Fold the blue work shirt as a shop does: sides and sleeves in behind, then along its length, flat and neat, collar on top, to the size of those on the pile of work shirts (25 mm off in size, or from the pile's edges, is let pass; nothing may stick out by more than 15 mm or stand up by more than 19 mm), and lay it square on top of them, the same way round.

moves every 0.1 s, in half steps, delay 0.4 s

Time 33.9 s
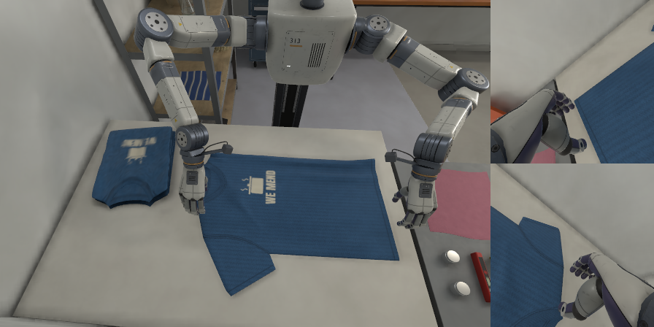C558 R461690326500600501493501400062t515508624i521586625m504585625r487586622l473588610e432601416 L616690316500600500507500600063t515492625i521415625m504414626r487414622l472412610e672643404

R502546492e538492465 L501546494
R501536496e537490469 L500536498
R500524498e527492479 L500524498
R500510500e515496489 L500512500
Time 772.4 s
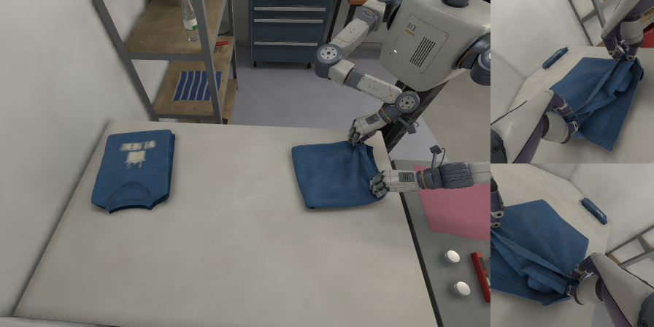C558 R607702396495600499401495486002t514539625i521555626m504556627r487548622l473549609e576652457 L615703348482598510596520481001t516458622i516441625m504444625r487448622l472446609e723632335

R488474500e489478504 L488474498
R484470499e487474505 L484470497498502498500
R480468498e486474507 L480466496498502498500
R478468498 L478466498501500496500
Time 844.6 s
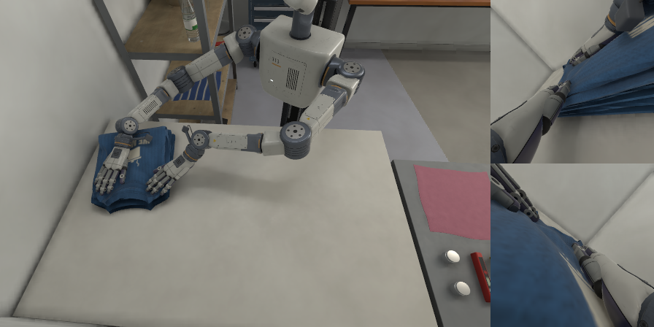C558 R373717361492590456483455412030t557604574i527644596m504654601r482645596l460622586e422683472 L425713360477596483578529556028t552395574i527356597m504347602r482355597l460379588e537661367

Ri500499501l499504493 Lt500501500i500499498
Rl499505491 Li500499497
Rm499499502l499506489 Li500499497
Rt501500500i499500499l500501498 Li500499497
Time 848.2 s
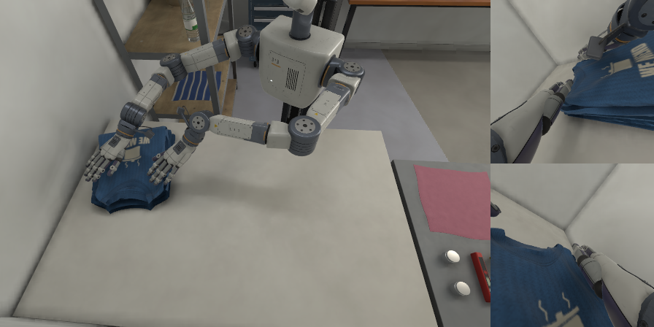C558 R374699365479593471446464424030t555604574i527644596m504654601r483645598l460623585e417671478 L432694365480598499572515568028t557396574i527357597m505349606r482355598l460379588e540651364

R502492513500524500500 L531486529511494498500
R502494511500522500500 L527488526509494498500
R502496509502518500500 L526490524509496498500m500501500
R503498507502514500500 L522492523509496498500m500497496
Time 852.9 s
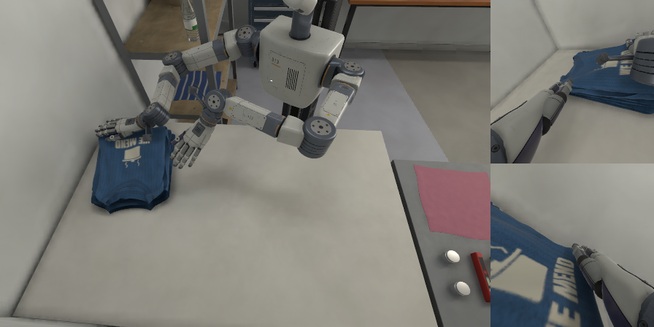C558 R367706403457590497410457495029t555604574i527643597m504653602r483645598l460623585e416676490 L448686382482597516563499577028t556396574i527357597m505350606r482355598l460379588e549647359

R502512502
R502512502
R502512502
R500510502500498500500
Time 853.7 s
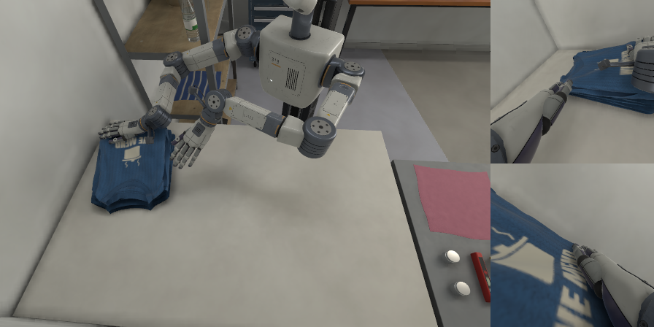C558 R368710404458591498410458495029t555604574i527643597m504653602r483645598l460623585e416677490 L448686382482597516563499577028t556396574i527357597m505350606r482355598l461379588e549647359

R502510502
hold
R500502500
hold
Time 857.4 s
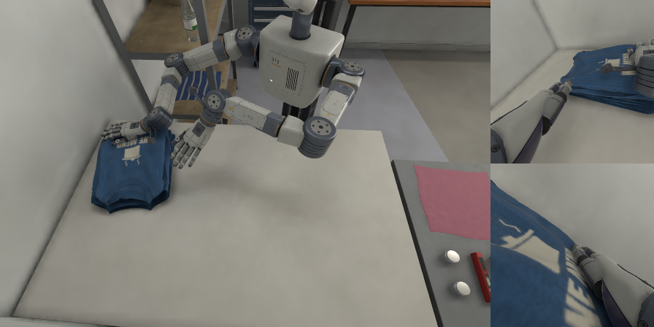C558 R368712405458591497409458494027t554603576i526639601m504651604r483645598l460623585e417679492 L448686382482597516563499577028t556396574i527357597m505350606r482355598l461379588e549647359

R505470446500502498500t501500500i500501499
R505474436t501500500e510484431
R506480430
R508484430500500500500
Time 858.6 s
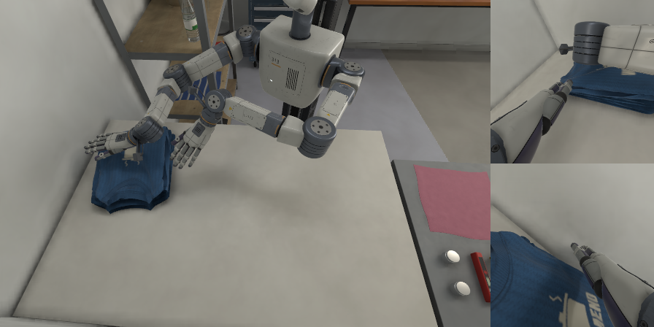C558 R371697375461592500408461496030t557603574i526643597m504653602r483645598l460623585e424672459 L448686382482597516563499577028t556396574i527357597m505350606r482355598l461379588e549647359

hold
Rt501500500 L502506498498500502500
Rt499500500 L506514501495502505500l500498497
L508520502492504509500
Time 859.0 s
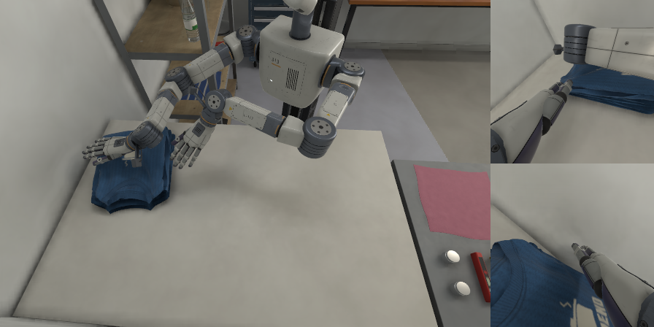C558 R372696371461592500408461496029t556604574i526643597m504653602r483645598l460623585e427671454 L448686382482597516563499577028t556396574i527357597m505350606r482355598l460380589e549647359

L508524502492506511500
L510528502490506510500
L511532504487508512500
L512538502487508516500
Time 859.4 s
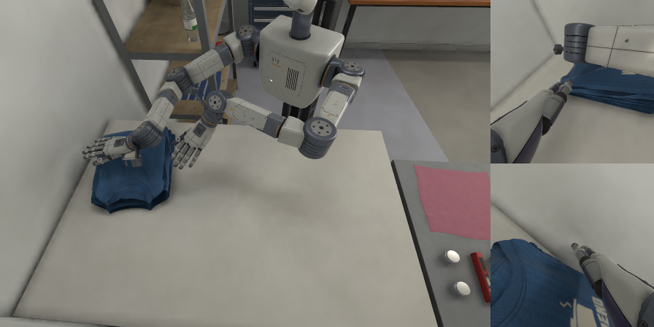C558 R372696371461592500408461496029t555604574i526643597m504653602r483645598l460623585e427671455 L448688382480597514564502577028t556396574i527357597m505350606r482355598l461379588e550648358

L514542503486508518500
L516546503484510517500e524534491
L516546503484510517500e526532491
L516546503484510517500
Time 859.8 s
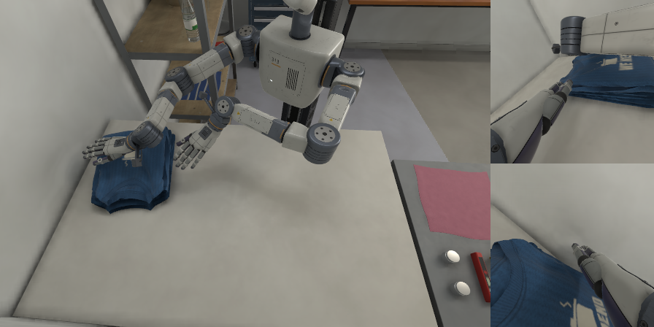C558 R372696371461592500408461496029t555604574i526643597m504653602r483645598l460623585e427671455 L450693382473596508567513573028t556396574i527357597m505350606r482355598l461380588e553652356

L515544505486510518500
R500502500 L514542503487508516500
L512536502487508514500
L510530502489506512500
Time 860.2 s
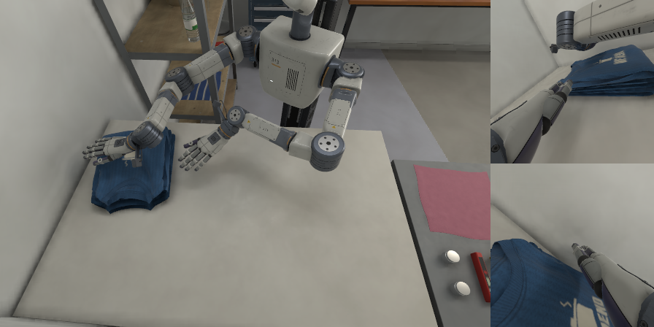C558 R372696371461592500408461496029t555604574i526643597m504653602r483645598l460623585e427671455 L453703382460591498569532565028t556396574i527357597m505350606r482355598l461380588e561662354

L508526502492506511500
L506522501492506509500e514520501
L506520501494504507500e510518502
L504510501497502505500e506510501
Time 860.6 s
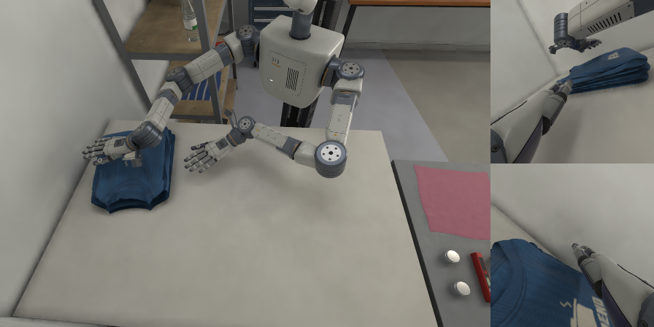C558 R372697371461592500408461496029t555604574i526643597m504653602r483645598l460623585e427671455 L455712383449586492569546556028t556396574i527357597m505350606r482355598l461380588e566671353

L502504500
hold
hold
R499502504
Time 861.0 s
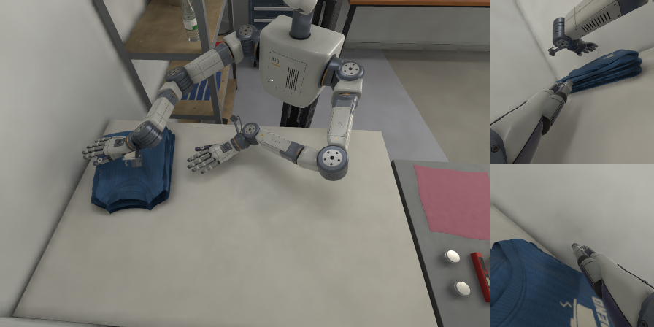C558 R372696371461592500408461496029t555604574i526643597m504653602r483645598l460623585e427671455 L456715383444582490568552552028t556396574i527357597m505350606r482355598l461379588e568674354

R500504508
R501508515500498502500
R500510518
R499514524500498502500 Lm500501500
R501520527500498502500 Lm500497496
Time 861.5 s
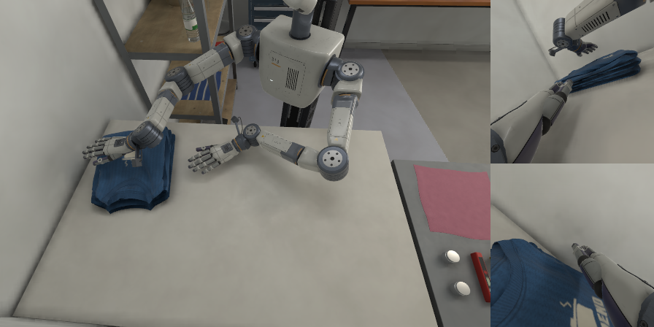C558 R372697371461592500408461496029t555604574i526643597m504653602r483645598l460623585e426671455 L457716383443582490567553551028t556396574i527357597m505350606r482355598l461379588e568675354

R500526529498498502500
R499528524497498504500e489514534 Ll500501501
R498532520e492512527 Ll499498497
R498534512500498502500e496512518
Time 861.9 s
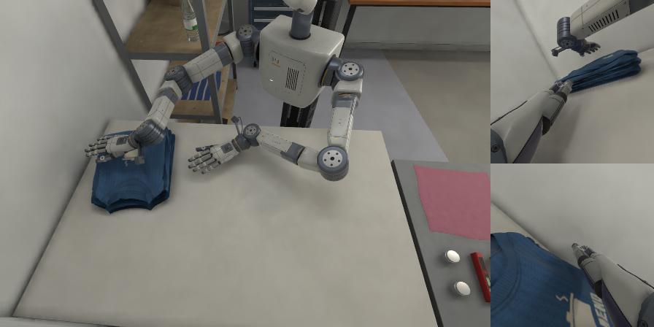C558 R372699376460591499409460495029t555604574i526643597m504653602r483645598l460623585e424674462 L457716383443582490567553551027t556396574i527357597m505352608r482355598l461379588e568675354

R499534506
R497532504
R497528504
R500522502 Ll500498497
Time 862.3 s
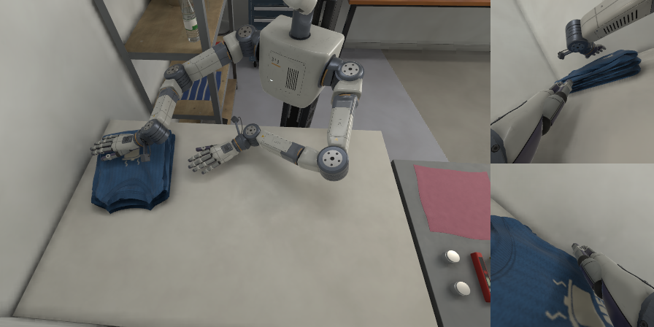C558 R372705380458591497410458494029t555604574i526643597m504653602r483645598l460623585e422676467 L457716383443582490567553551028t556396574i527357597m505350607r482355598l461381589e568675354

R500514502
R500512500
hold
hold
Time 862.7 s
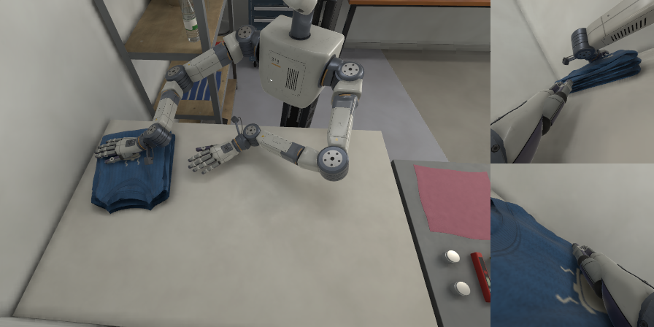C558 R371712381458590497410457493029t555604574i526643597m504653602r483645598l460623585e422679468 L457716383443582490567553551028t556396574i527357597m505350606r482355598l460379588e568675354

hold
R500504500
R498512500
R498516500
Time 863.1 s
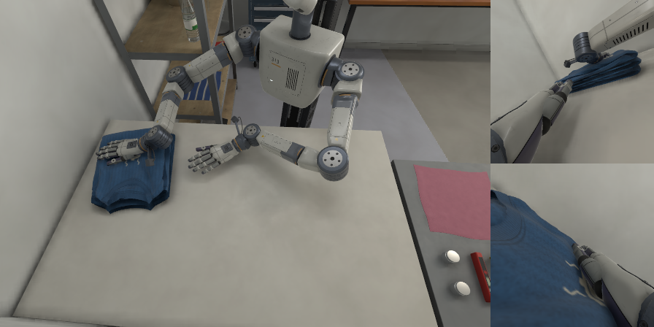C558 R371714382457590497410457493029t555604574i526644597m504653602r483645597l460623585e423680468 L457716383443582490567553551028t556396574i527357597m505350606r482355598l461380588e568675354

R500516500
R500516500t501500500
R500516502
R500516502l501499501
Rt499499502
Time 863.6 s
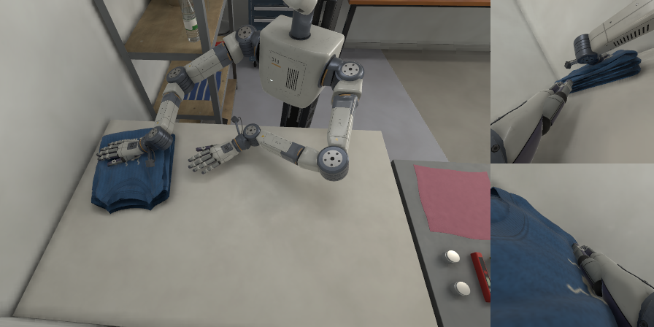C558 R371716381457590497410457493029t555604574i526644597m504653602r483645597l460623585e423681468 L457716383443582490567553551028t556396574i527357597m505350606r482355598l461380588e568675354

R500516500r499498501
R500518500
Rt499499503i501499501l500498502
R500520502m501500500
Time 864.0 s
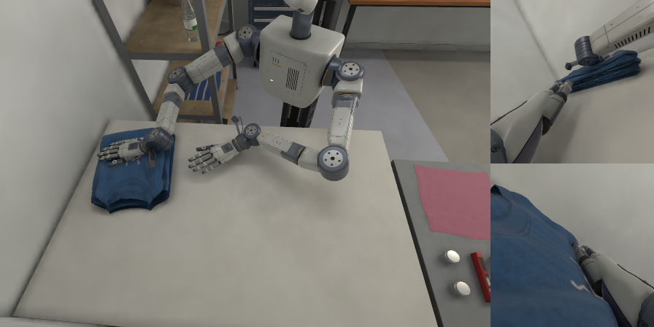C558 R371717381457590496410457494029t557605573i526644596m504653602r483646597l460624584e423682468 L457716383443582490567553551028t556396574i527357597m505350606r482355598l461380588e568675354

hold
Ri500499501m501500499r500499502
Rt500498503i500499502
Rl501498502
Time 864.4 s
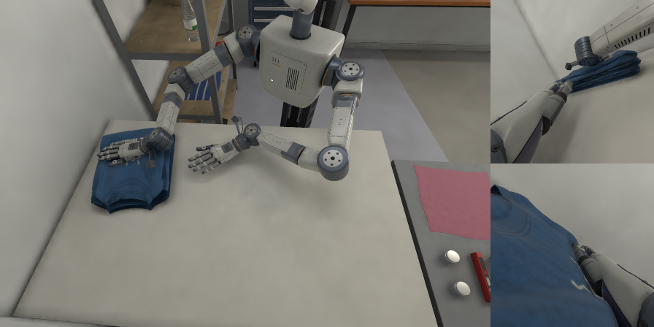C558 R371717381457590496410457494029t556604573i527644596m504653602r482645596l460623584e423682468 L457716383443582490567553551028t556396574i527357597m505350606r482355598l461379588e568675354

Rt499498503r500498502l501498503
Rt499499503i500499500
R500522500t499499503i500500499m499500501r499498502
Ri500499501
Rt498499503
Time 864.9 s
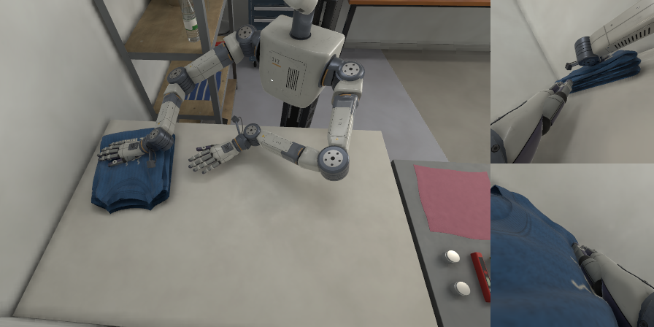C558 R371717381457590496410456494029t556604574i527644596m505653601r482645597l460623584e423682468 L457716383443582490567553551028t556396574i527357597m505350606r482355598l461379588e568675354

Rt500498504i500498502
hold
hold
Rt498498504
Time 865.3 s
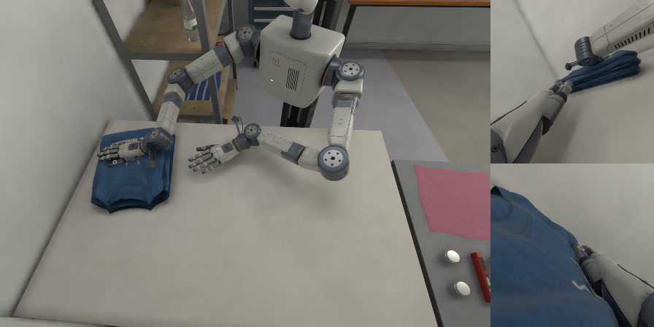C558 R371717381456590496410456494030t556604574i527644596m504654602r482645597l460623585e423682468 L457716383443582490567553551028t556396574i527357597m505350606r482355598l461379588e568675354

Rt499499503r500498503 Ll500501500
Rl501498502
Ll499497496
R496504499500500500500t500498503r500498502
R498502500500500498500t500498503i500500501 Ll499496495
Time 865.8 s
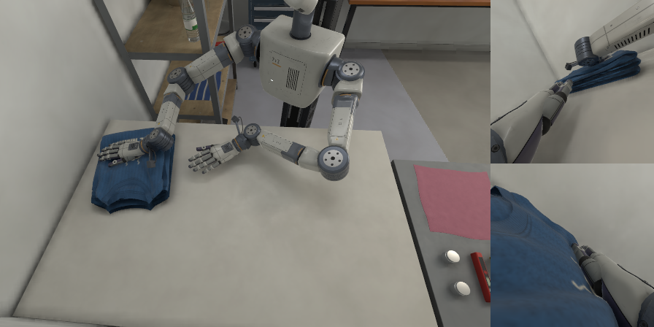C558 R371717381456590496410456494029t556604575i527643597m504653602r482645597l460623585e423682468 L457716383443582490567553551028t556396574i527357597m505350606r482355598l461379588e568675354

R500504502503500496500t499499502
R502496502i500500499
R500484502r501500500
R500474500t499500500l501500500
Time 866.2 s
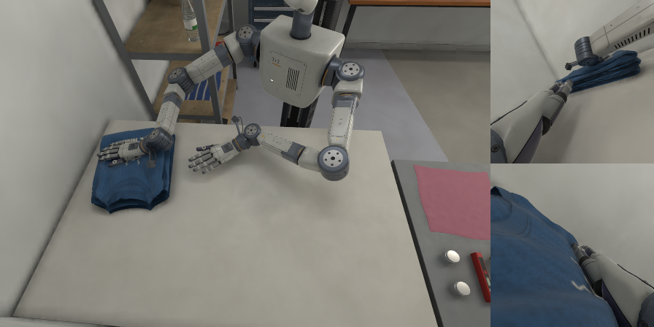C558 R371716381456590496410456494030t556603575i527643597m504653602r482644598l460622586e423682468 L457716383443582490567553551028t556396574i527357597m505350606r482355598l461380589e568675354

R500468500500496498500t499501499r500501499l500501499
R501468494500492498500t500501498i500500501
R503470484500488498500t501501498i500500501r499501499l499501499
R510476469502486498500
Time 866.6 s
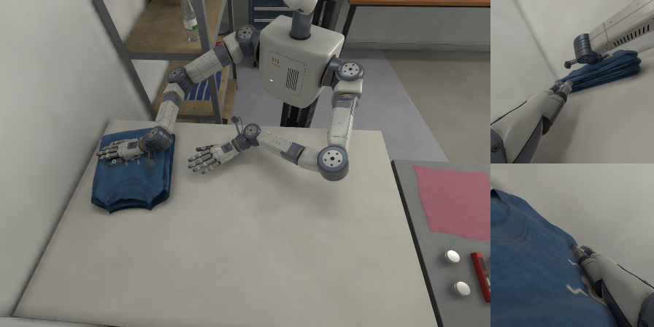C558 R371714382457590497410457493030t555602577i527643597m504653602r483644599l461621587e423681468 L457716383443582490567553551028t556396574i527357597m505350606r482355598l460380588e568675354

R515478458502484498500
R516482450500484498500
R515486448500486498500
R515490448500488498500e513486464
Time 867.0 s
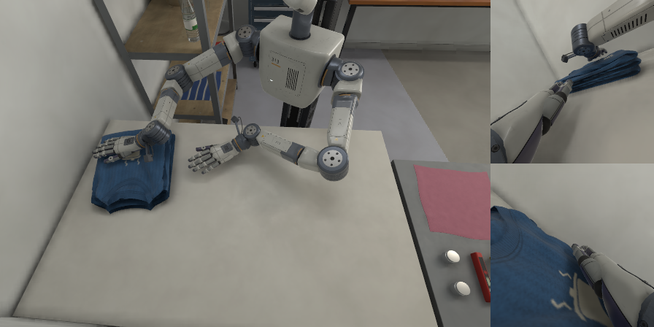C558 R372707379459591494410458487029t555604575i527643597m504653602r482645598l460623586e422678468 L457716383443582490567553551028t556396574i527357597m505350606r482355598l460380588e568675354

R516494452500490500500i500501499e513486466
R514496460500492500500
R511500466500494498500 Lm500501500
R507498475498496500500 Lm500497496
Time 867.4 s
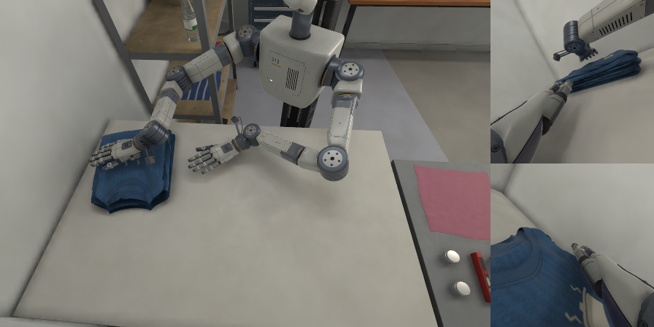C558 R375704370461592492411460478029t556604574i527643597m504653602r482645598l460623585e424676463 L457716383443582490567553551028t556396574i527357597m505350606r482355598l460380588e568675354

hold
hold
hold
R500502500
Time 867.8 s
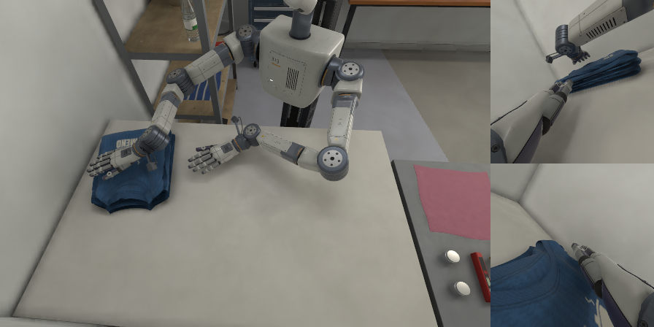C558 R378703361462592490412461472030t556604574i527644596m504653602r482645598l460623585e427674456 L457716383443582490567553551027t556396574i527357597m505351607r482355598l460379588e568675354

R500504500
R498508500
R498512502
R498518502500500502500
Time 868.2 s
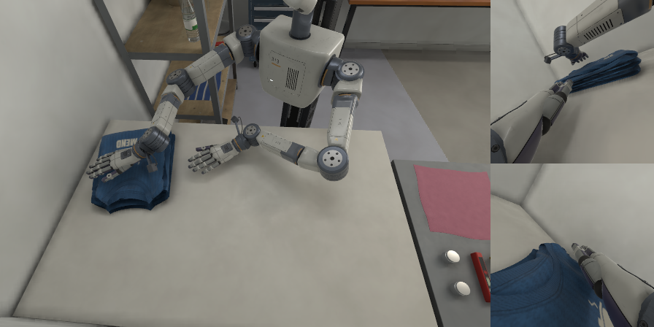C558 R378703359462592488413460472030t556604574i527644596m504653602r482645598l460623585e427674455 L457716383443582490567553551028t556396574i527357597m505350607r482355598l460379588e568675354

R497524504
R495528503499500504500 Ll500501501
R495530505497498504500 Ll500498497
R495528503
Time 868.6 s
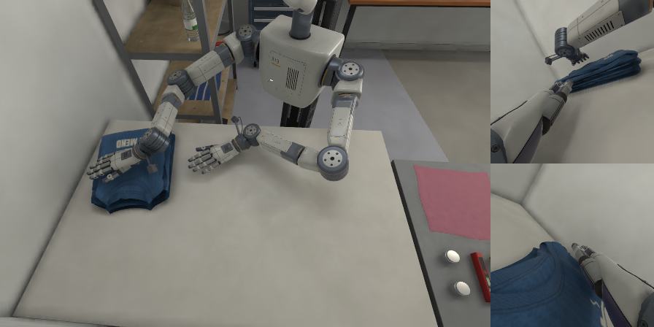C558 R378705359462592488413460472030t556604574i527644596m504653602r482645598l460623585e427675455 L457716383443582490567553551028t556396574i527357597m505350606r482355598l460379588e568675354

R495526503500500502500
R498520502500500502500
R500514502
R500510502
